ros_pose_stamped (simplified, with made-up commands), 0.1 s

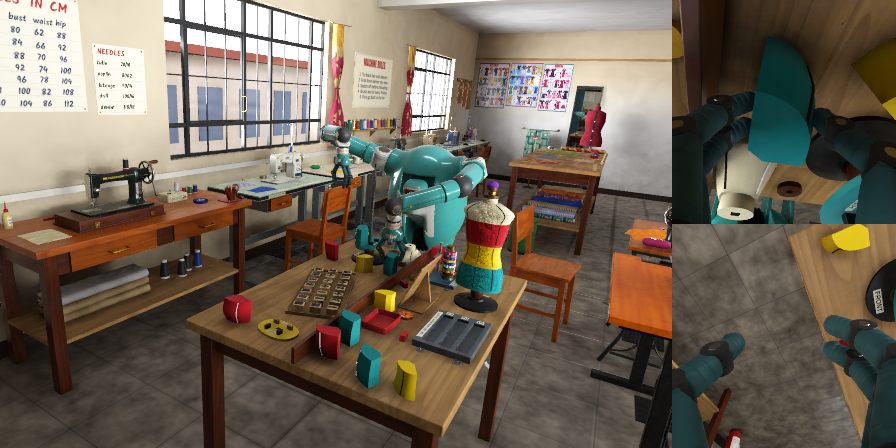R 292 -331 1074, 1 -1 -100, 37 93 0, 62, tips 0 -40 145, 12 39 146, -12 39 146. L 524 59 849, -20 -5 -98, 24 -97 0, 43, tips 0 30 145, 12 -28 147, -12 -32 147. Base. Camera 2203 740 1492, -84 -47 -27, -51 86 5
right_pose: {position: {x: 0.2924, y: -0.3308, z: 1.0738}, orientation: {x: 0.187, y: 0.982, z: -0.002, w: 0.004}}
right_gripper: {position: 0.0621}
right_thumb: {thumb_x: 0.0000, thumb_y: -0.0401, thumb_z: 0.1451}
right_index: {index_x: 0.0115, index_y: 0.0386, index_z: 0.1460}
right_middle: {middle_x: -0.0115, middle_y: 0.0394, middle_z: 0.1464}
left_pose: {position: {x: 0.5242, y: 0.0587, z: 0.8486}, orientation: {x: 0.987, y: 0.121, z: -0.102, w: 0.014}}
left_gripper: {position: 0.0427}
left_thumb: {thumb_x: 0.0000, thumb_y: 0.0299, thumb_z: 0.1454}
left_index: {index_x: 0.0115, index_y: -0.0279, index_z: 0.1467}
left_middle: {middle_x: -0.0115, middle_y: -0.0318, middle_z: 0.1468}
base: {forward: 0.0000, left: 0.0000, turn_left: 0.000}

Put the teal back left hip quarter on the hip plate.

right_pose: {position: {x: 0.2923, y: -0.3308, z: 1.0739}, orientation: {x: 0.187, y: 0.982, z: -0.002, w: 0.004}}
right_gripper: {position: 0.0623}
right_thumb: {thumb_x: 0.0000, thumb_y: -0.0400, thumb_z: 0.1451}
right_index: {index_x: 0.0115, index_y: 0.0390, index_z: 0.1460}
right_middle: {middle_x: -0.0115, middle_y: 0.0398, middle_z: 0.1465}
left_pose: {position: {x: 0.5244, y: 0.0586, z: 0.8670}, orientation: {x: 0.987, y: 0.121, z: -0.102, w: 0.015}}
left_gripper: {position: 0.0277}
left_thumb: {thumb_x: 0.0000, thumb_y: 0.0124, thumb_z: 0.1405}
left_index: {index_x: 0.0115, index_y: -0.0151, index_z: 0.1437}
left_middle: {middle_x: -0.0115, middle_y: -0.0170, middle_z: 0.1438}
base: {forward: 0.0000, left: 0.0001, turn_left: 0.000}
